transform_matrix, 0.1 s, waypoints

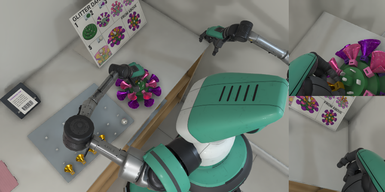R 387 -331 1032, -1 -1 -100, 100 -1 -1, 52, tips 15 1 125, 15 92 126, 6 43 74, -10 40 66, -22 39 59. L 498 -15 862, 9 0 -100, -5 100 -1, 4, tips 15 -34 124, 16 -61 125, 7 -45 62, -10 -42 56, -22 -42 51. Camera 27 384 1938, 31 -32 -89, -59 -80 8
right matrix: 0.007 1.000 -0.009 0.387 1.000 -0.007 -0.007 -0.331 -0.007 -0.009 -1.000 1.032; gripper: 0.052; thumb: 0.015 0.001 0.125; index: 0.015 0.092 0.126; middle: 0.006 0.043 0.074; ring: -0.010 0.040 0.066; little: -0.022 0.039 0.059
left matrix: -0.995 -0.052 0.085 0.498 -0.052 0.999 -0.003 -0.015 -0.085 -0.007 -0.996 0.862; gripper: 0.004; thumb: 0.015 -0.034 0.124; index: 0.016 -0.061 0.125; middle: 0.007 -0.045 0.062; ring: -0.010 -0.042 0.056; little: -0.022 -0.042 0.051

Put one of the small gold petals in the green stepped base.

right matrix: 0.007 1.000 -0.010 0.388 1.000 -0.007 -0.007 -0.331 -0.007 -0.010 -1.000 1.032; gripper: 0.051; thumb: 0.015 0.001 0.124; index: 0.015 0.091 0.126; middle: 0.006 0.043 0.075; little: -0.021 0.039 0.060
left matrix: -0.996 -0.043 0.084 0.498 -0.044 0.999 -0.003 -0.014 -0.084 -0.007 -0.996 0.861; gripper: 0.006; thumb: 0.015 -0.033 0.124; index: 0.016 -0.062 0.125; middle: 0.006 -0.045 0.062; ring: -0.011 -0.042 0.056; little: -0.021 -0.041 0.051
